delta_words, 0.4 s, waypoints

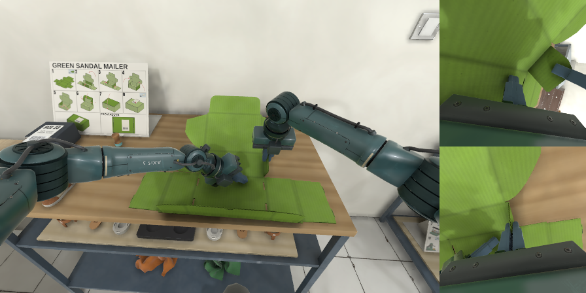R 151 419 487, 1 96 26, 100 1 -7, 3. L 76 480 449, 71 66 25, 69 -72 -5, 0. Base. Head 4 38. Camera 497, 0 61 79, 100 0 0

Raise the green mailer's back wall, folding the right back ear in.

R left 3 down 12 near 48 tipnear 1 open 1 L left 3 down 9 away 1 tipleft 1 open 1 B500500500 E499500
